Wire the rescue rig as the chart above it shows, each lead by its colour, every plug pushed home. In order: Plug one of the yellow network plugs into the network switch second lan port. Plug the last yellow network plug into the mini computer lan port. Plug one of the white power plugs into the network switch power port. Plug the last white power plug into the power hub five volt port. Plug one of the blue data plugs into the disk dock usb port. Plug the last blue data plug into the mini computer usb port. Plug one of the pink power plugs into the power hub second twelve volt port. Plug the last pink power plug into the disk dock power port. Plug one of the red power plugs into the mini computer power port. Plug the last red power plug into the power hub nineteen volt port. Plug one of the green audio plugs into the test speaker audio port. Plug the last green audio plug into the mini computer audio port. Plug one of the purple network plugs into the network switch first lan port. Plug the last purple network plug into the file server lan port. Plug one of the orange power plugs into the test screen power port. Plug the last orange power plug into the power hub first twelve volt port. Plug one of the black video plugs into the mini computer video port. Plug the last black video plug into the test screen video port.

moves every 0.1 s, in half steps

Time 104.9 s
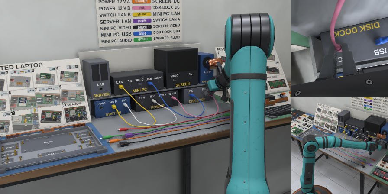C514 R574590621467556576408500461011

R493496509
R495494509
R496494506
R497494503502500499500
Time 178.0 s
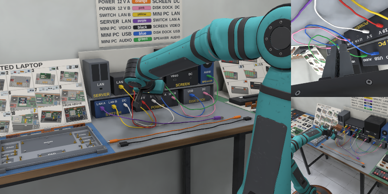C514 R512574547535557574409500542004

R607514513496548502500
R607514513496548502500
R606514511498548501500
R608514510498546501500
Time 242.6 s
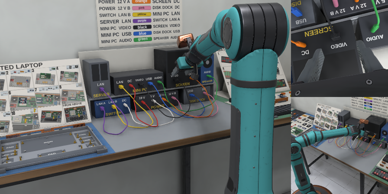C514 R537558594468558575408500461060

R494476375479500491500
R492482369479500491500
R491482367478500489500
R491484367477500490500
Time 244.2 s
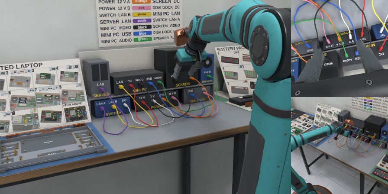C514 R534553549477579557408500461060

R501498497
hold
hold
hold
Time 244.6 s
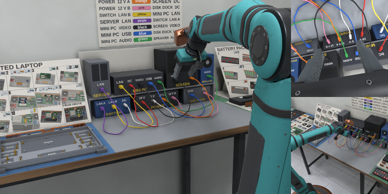C514 R535553549476579557408500461060

done
